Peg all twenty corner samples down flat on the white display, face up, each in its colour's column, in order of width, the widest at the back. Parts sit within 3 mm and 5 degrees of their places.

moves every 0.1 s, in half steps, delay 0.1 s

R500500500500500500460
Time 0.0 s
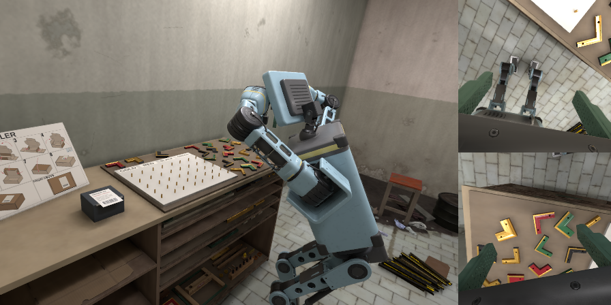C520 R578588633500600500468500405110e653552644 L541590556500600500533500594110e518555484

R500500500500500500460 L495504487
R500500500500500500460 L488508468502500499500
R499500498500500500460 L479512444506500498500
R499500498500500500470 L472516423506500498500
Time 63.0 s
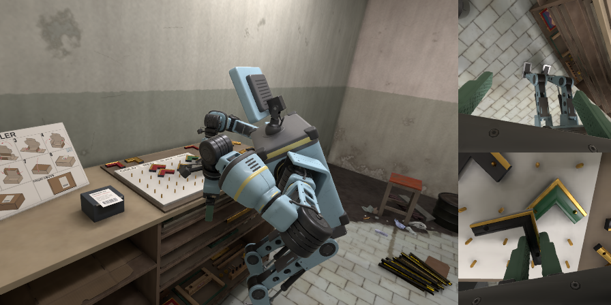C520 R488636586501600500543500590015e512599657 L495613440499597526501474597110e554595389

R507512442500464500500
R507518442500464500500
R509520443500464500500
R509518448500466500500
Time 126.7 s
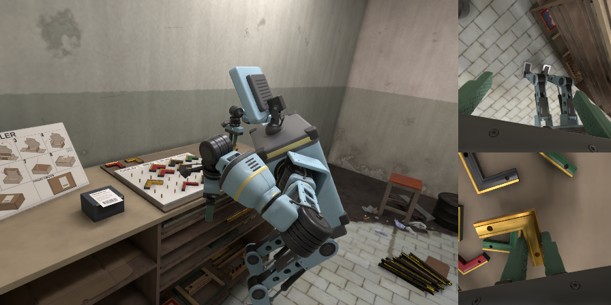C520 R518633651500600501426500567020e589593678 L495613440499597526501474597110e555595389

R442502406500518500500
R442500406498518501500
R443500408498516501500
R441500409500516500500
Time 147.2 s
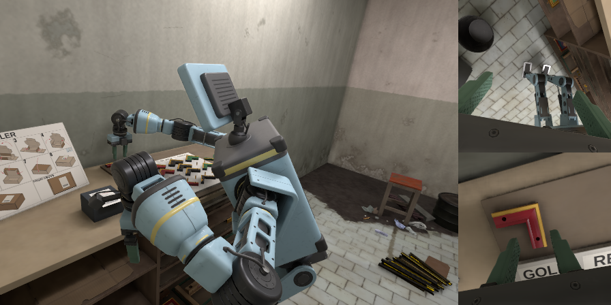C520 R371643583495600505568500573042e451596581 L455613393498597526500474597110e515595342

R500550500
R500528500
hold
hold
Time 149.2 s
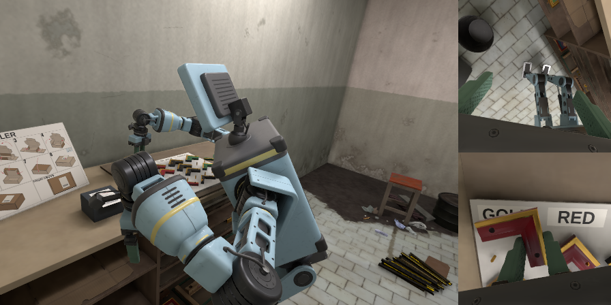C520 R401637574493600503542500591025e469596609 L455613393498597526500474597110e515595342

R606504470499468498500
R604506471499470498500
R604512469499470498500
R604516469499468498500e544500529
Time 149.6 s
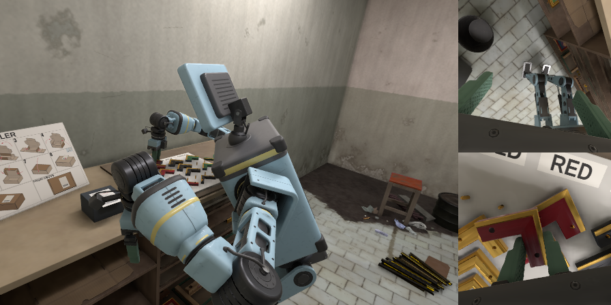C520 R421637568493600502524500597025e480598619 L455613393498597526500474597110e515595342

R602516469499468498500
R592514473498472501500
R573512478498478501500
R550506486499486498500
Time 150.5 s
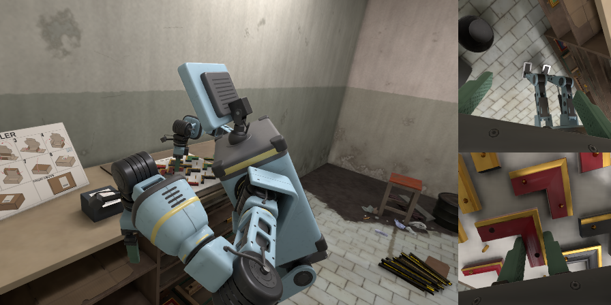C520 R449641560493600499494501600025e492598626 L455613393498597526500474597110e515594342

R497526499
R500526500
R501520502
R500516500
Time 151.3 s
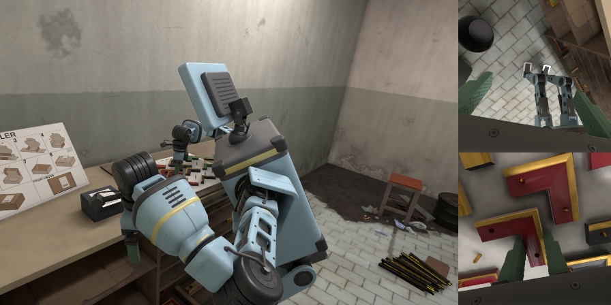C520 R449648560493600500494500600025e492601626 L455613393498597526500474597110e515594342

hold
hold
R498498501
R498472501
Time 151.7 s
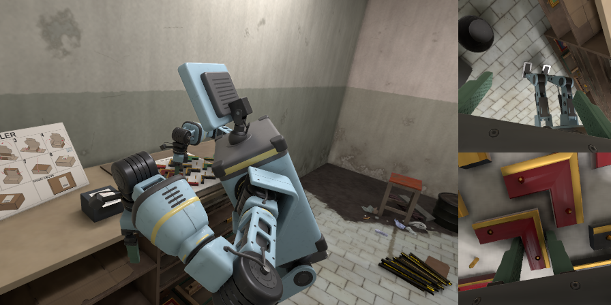C520 R449650559493600500494500600032e492602626 L455613393498597526500474597110e515594342

R497446499500500500500
R487458488500500494500e470480483
R475488477499500485500e455488476
R479516482500500489500
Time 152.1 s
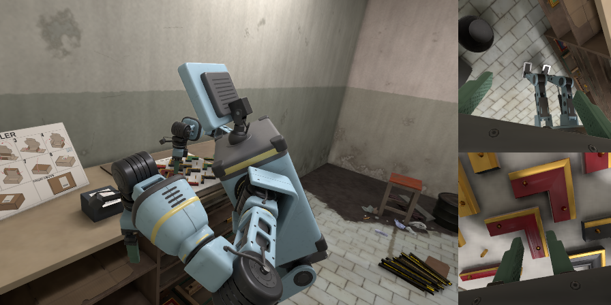C520 R448643559495600500494500600032e490599624 L455613393498597526500474597110e515595342

R492530495502500495500
R501536502502500499500
R501534502
R501530502502500499500
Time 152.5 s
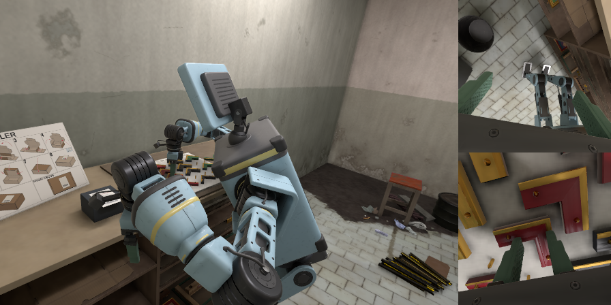C520 R445647556500600500494500600032e485600622 L455613393498597526500474597110e515595342

hold
hold
hold
R501500502
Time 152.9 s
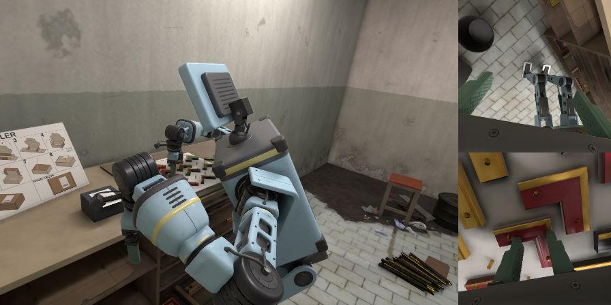C520 R445647556499600500494500600032e485600622 L456613392498597526500474597110e515595342

R505468507502502499500
R515438524503512501500
R533426543500522500500
R546444562500528500500
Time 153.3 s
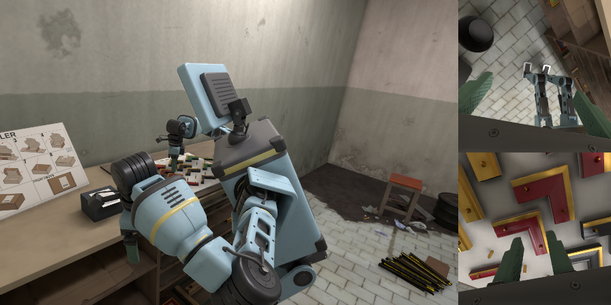C520 R447639560500600501500499600032e487598623 L455613393498597526500474597110e515595342

R553464576500534500500
R555484580500536500500
R557494579500538500500
R556500578502538499500
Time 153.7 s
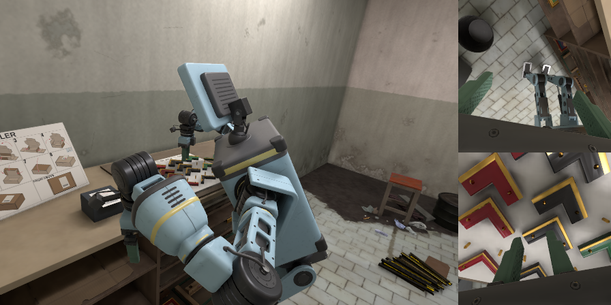C520 R459632576500600500525500597032e505597631 L455613393498597526500474597110e515595342

R556500578500536500500
R554500578499536498500e609510507
R556500578499538498500e602514499
R554500578500538500500e599516492
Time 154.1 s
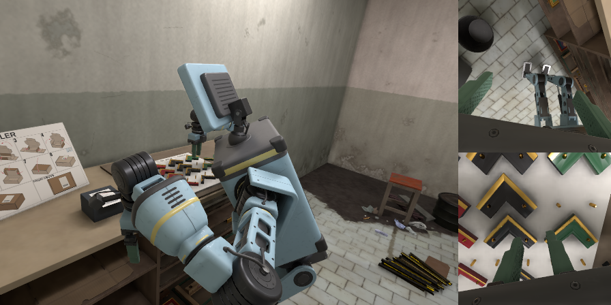C520 R471632593500600500551500586032e530598634 L455613393498597526500474597110e515595342

R554500578500536500500e601506485
R556504578500536500500e602484476
R556506578502538499500e602466469
R556512578502536499500e594452461
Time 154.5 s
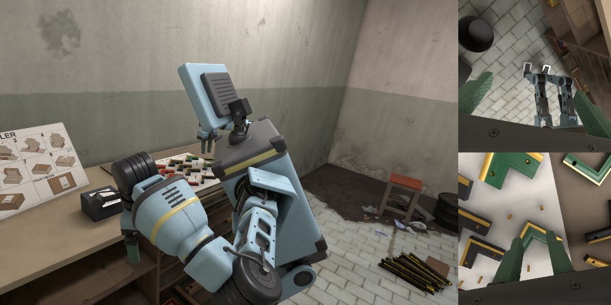C520 R483632610500600500573500568032e552599631 L455613393498597526500474597110e515595342

R555518580500536500500e585456458
R551518577500536500500
R549514570500534500500
R538510552500526500500
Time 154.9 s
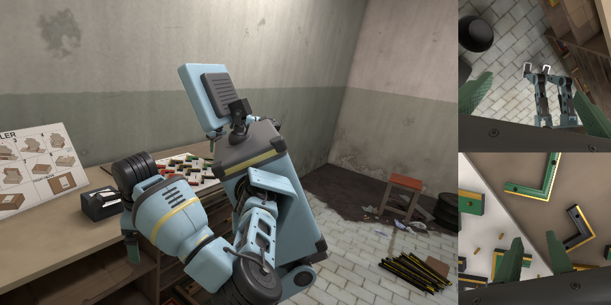C520 R495636626500600500589500546032e570591622 L455613393498597526500474597110e515595342

R526506537502516499500
R511502519502508499500
hold
R500500500
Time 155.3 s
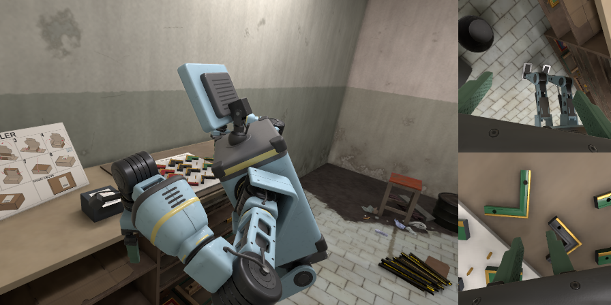C520 R500637633500600500593500536032e575590619 L455613393498597526500474597110e515595342

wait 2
B499503497
B498509493
B497516488
B495522483
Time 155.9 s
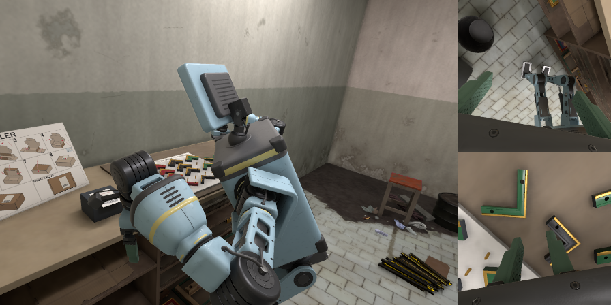C520 R502637633500600500594500535032e577590617 L455613393499597526501474597110e514595341

B494527479
B494531476
B494534474
B493535474
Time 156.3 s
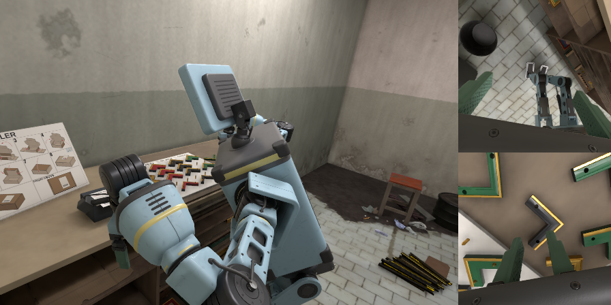C520 R513637624500600500596500529032e587590604 L452613387500597526507474596110e507595332

B493534474
B493532474
B494530476
B495527479
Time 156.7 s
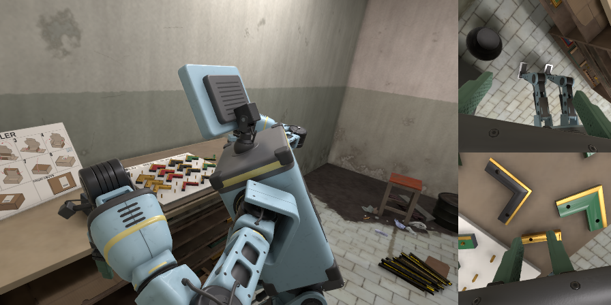C520 R525636612500600500597500523032e599590586 L447613380502597526513474596110e498595321

B496522483
B496516487
B497510492
hold
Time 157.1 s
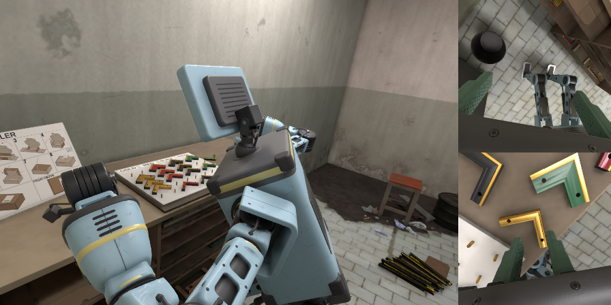C520 R534636602500600500599500517032e606590573 L443613375504597526519474595110e491595314

hold
hold
hold
hold
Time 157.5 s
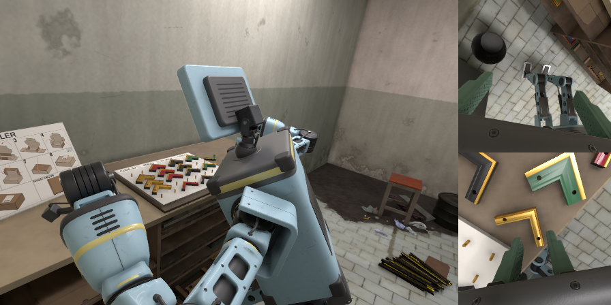C520 R536637601500600500599500516032e607590572 L443613375504597526520474594110e491595313

hold
hold
R500504500
R503520490
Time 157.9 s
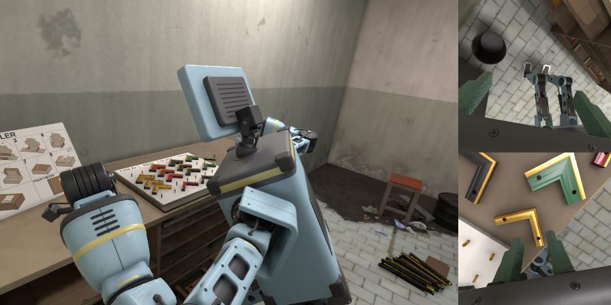C520 R536637601500600500599500516032e607590572 L443613375504597526520474594110e491595313

R505540483
R503558484
R501566491e507510495
R501558496e506512498
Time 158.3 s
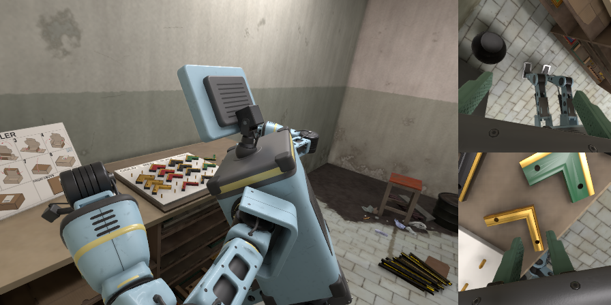C520 R537646598501600500599499516032e608590570 L443613375504597526520474594110e491595313

R501538497e504506499
R499520498e499504503
R500506500
hold
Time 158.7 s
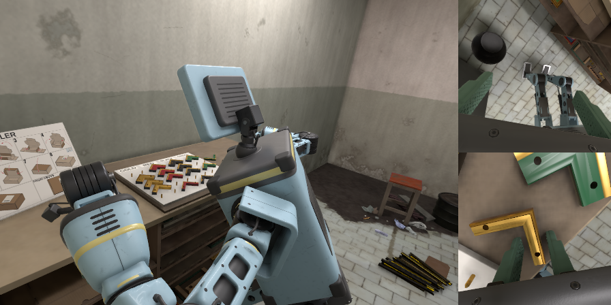C520 R537654598500600500599500516032e608592570 L443613375504597526520474594110e491595313

R500500500500500500468
hold
hold
hold
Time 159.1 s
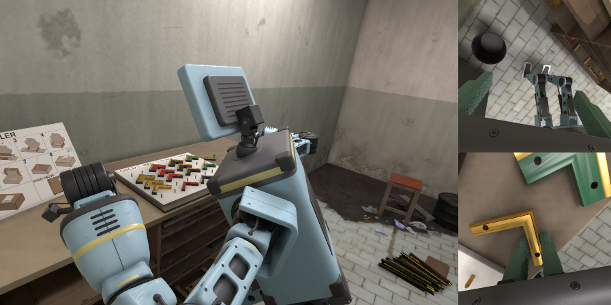C520 R537654598500600500599500516016e608592570 L443613375504597526520474594110e491595313

R500496500
R500476500
R497454499
R485434488500492500500
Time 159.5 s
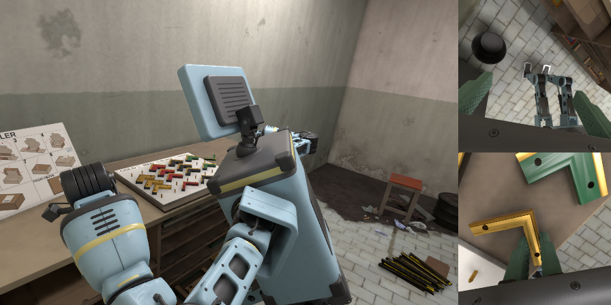C520 R537652598500600500599500516015e608591570 L443613375504597526520474594110e491595313

R469424473500484500500e481496518
R448434457500476500500e465502534
R433452446500470500500e449502546
R425472440498464501500e438502552
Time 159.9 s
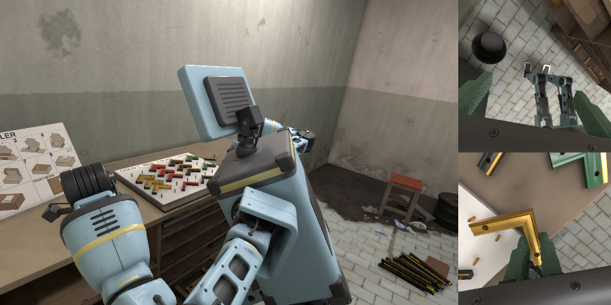C520 R528636591500600501596500529015e605590574 L443613375504597526520474594110e491595313

R424490436498464501500e428506554
R424498436500464500500e418510555
R424500436500464500500e409516554
R425500434498464501500
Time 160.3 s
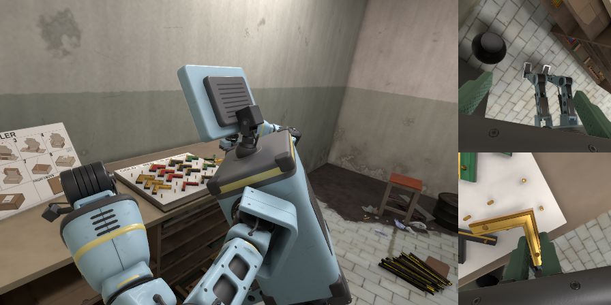C520 R514633579500600501586499551015e589591586 L443613375504597526520474594110e491595313

R424500432498464501500
R425500434500464500500
R427500433500464500500
R427500433500464500500
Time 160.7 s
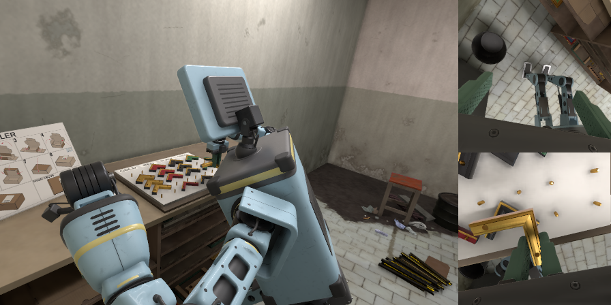C520 R495633563501600500566499575015e565596596 L443613375504597526520474595110e491595313

R426500431498464501500
R426500431498464501500e377520496
R426500431501464502500
R428502430501464502500
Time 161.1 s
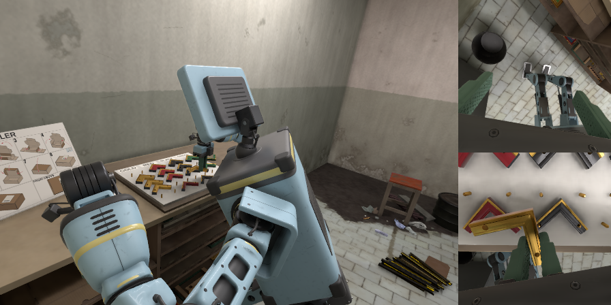C520 R479633548501600500544500590015e537602597 L443613375504597526520474595110e491595313

R429508428500464500500e393500469
R429514428498464501500e407484466
R430518430499464503500e413486459
R435518432501466502500e418496457
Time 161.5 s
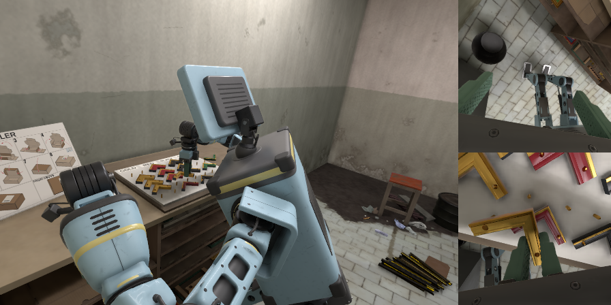C520 R464636532501600500518500598015e513602591 L443613375504597526520474595110e491595313

R441516436500468500500e429486458
R452510451498476501500e449484465
R467504467499484503500
R486502484
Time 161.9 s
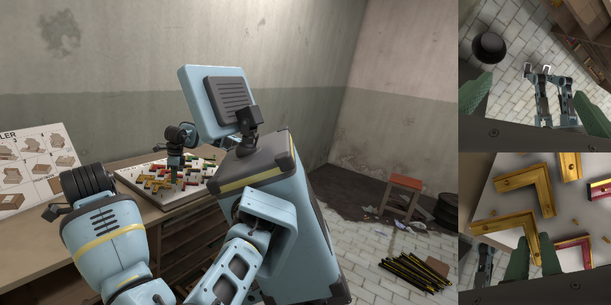C520 R452638520500600500497500600015e498599582 L442613375504597526520474594110e491595313

R496500495500496500500
hold
hold
R503510501
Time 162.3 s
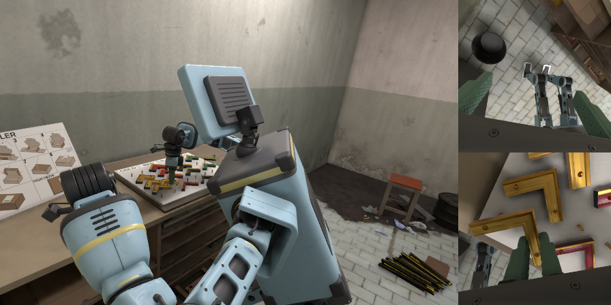C520 R451639519500600500494500600015e495599580 L443613375504597526520474594110e491595313

R503520501
R503524501
R502522499
R500518500
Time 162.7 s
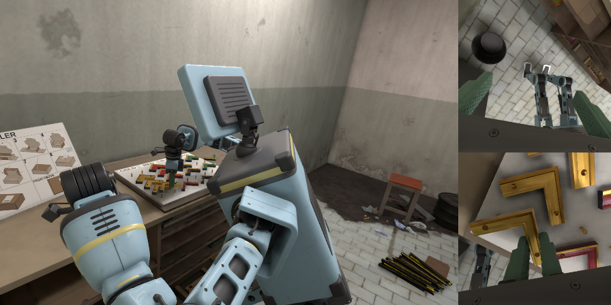C520 R451642519500600500494500600015e496601580 L443613375504597526520474594110e491595313

R500514500
R500514500
R500514500
R500516500
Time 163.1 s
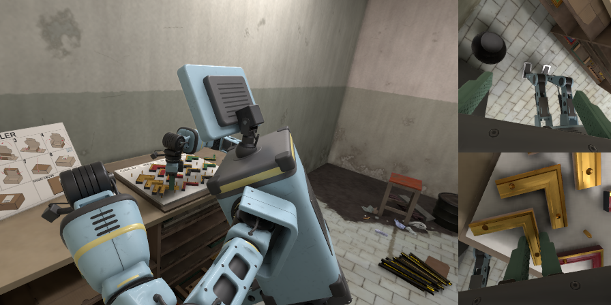C520 R451646519500600500494500600015e496603581 L443613375504597526520474594110e491595313

R500518500
R502524499
R502528499502500499510
R502520499502500499508
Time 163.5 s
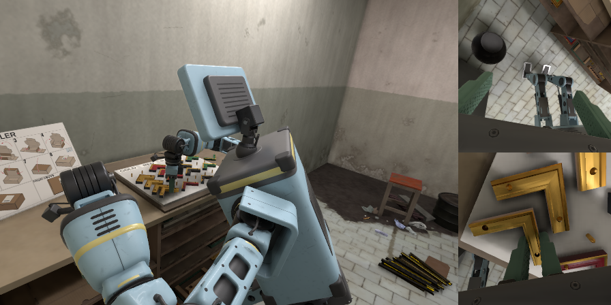C520 R451648519500600500494500600015e496604581 L443613375504597526520474594110e491595313

hold
R500504500
R500498500
R500472500
R494446496498500501500
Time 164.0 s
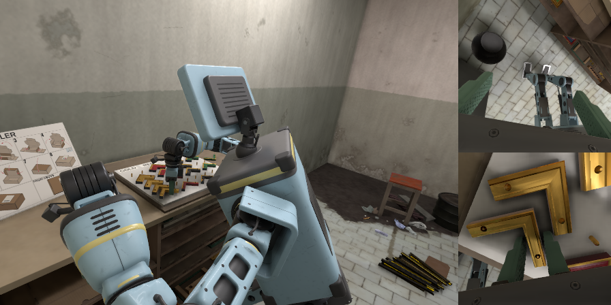C520 R451651519500600501494499600025e496605581 L443613375504597526520474594110e491595313

R477456477
R460488461
R468516471
R488530490
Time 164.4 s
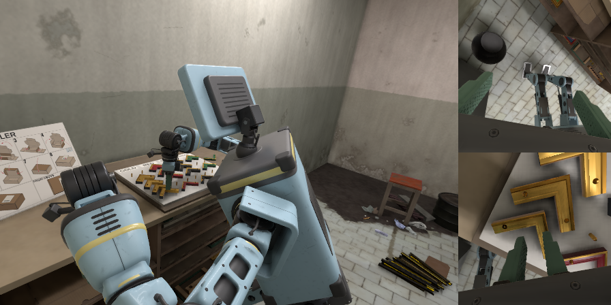C520 R447643515500600500494500600023e491602576 L443613375504597526520474595110e491595313

R500536500
R503534501503500501500
R503530501
hold
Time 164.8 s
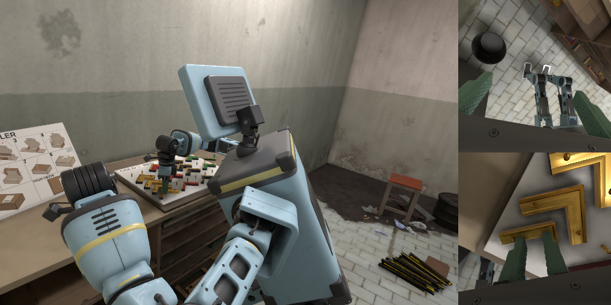C520 R445647513499600500494500600023e490604575 L443613375504597526520474594110e491595313

hold
hold
R503500503e501490502
R505472509501498496500
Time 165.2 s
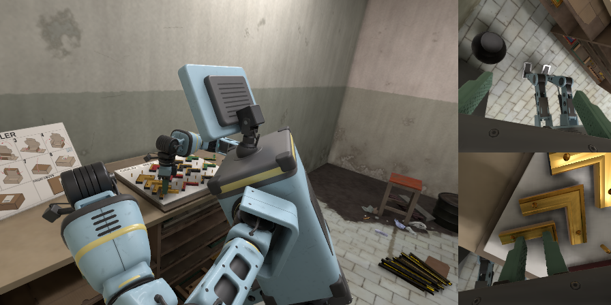C520 R445647513499600500494500600023e490604575 L443613375504597526520474594110e491595313

R513448536501488497500
R526446565500478500509
R534462588500470500500
R536480598500468500500
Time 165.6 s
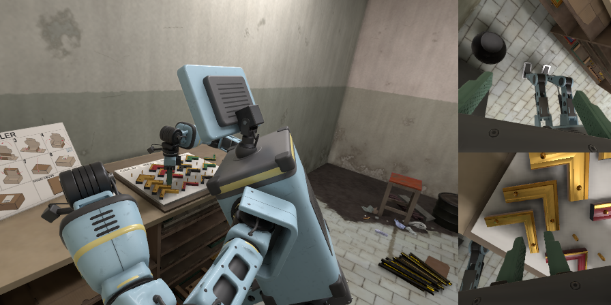C520 R449638523500600500483500598032e495600580 L443613375504597526520474594110e491595313

R536492598500466500500
R537498597500466500500
R538500599500466500500
R538500599502466499500
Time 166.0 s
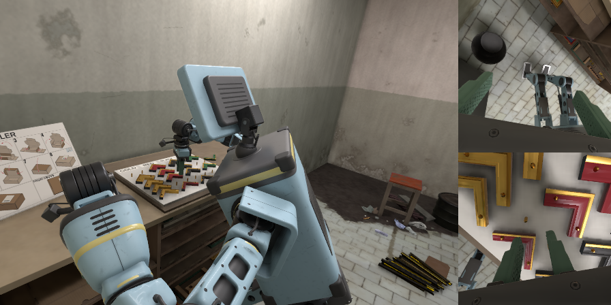C520 R457636545499600500459500591032e513600591 L443613375504597526520474594110e491595313

R538500599501464497500
R536500598499464498500
R536500600500466500500
R536502600500466500500
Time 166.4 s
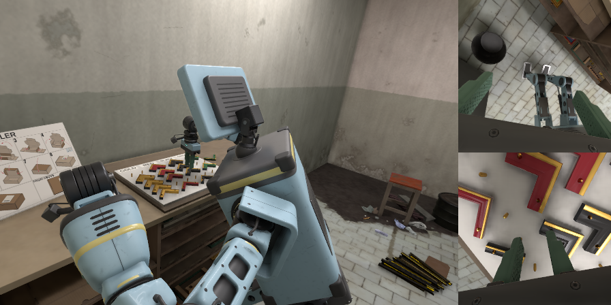C520 R465636566500600500436500577032e531600596 L443613375504597526520474594110e491595313

R537502597500464500500
R536500598502464499500
R536500600502466499500
R536500600500466500500
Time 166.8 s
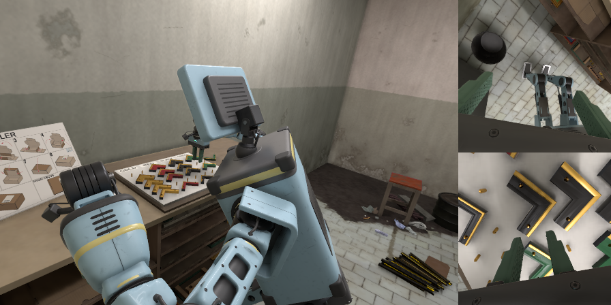C520 R473636588500600500419500558032e546600598 L443613375504597526520474594110e491595313

R538500599500464500500
R537500597500464500500
R536504598500466500500
R536508598502466499500
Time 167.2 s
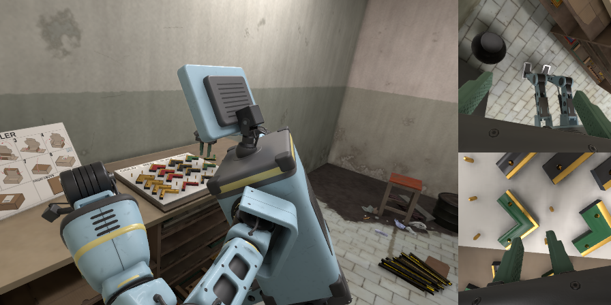C520 R481636609500600500407500536032e555599597 L443613375504597526520474594110e491595313

R536514598502464499500
R536518598500464500500
R535518591500468500500
R533516586502470499500
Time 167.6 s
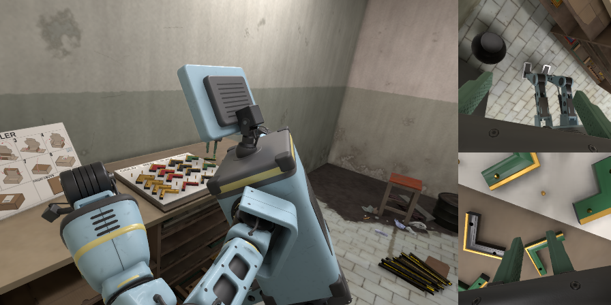C520 R489640630500600499401500511032e557598597 L443613375504597526520474594110e491595313

R525510568502476499500
R515504546500482500500
R506502521
R502500506
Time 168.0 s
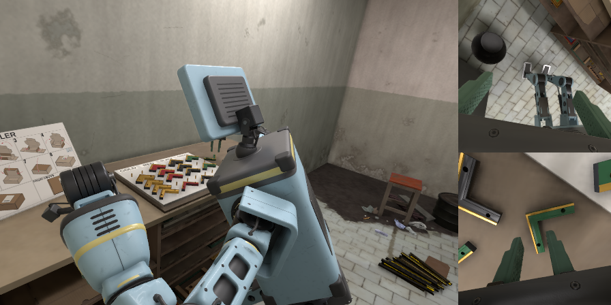C520 R495641643501600499400500495032e555599597 L443613375504597526520474594110e491595313

hold
hold
R499514509503500501500
R498532518
R499544515
